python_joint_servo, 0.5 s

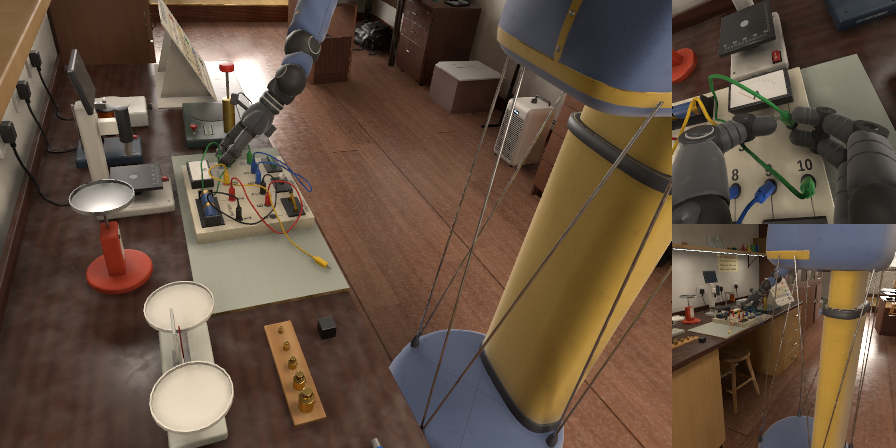R joints 68 62 -122 110 6 -36 -156, 708 -360 820, 66 15 -73, -8 -96 -27, 16, tips 0 -20 158, 15 18 160, -15 18 160. Torso joints 892. Base. Camera 733 730 1431, -24 -77 -59, -97 23 9
arm.servo_j([1.193, 1.091, -2.125, 1.914, 0.097, -0.624, -2.721])
arm.gripper.move(0.016)
arm.move_thumb(0.000, -0.020, 0.158)
arm.move_index(0.015, 0.018, 0.160)
arm.move_middle(-0.015, 0.018, 0.160)
torso.move(0.892)
base.move(0.000, 0.000, 0.000)

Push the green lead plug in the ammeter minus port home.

arm.servo_j([1.384, 0.985, -2.089, 1.857, -0.622, -0.462, -2.315])
arm.move_index(0.015, 0.019, 0.160)
